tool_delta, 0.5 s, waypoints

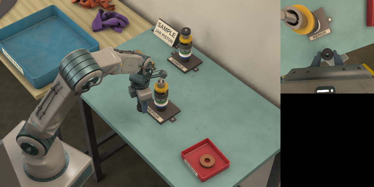R -42 1339 1189, 1 100 0, 36 0 -93, 39. Camera 1455, -3 73 68, 100 4 0

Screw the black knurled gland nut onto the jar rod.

R559473395500500462490
